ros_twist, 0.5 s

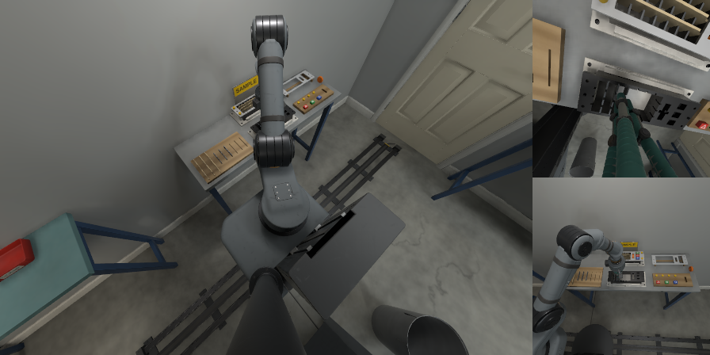R 508 -309 50, 0 0 -100, 87 -49 0, 7. Base. Camera -13 130 799, 32 -27 -91, -64 -77 0

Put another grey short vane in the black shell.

twist: {linear: {x: 0.000, y: 0.000, z: 0.004}, angular: {x: 0.00, y: 0.00, z: 0.00}}
gripper: {position: 0.022}
cmd_vel: {linear: {x: 0.000, y: 0.000}, angular: {z: 0.000}}
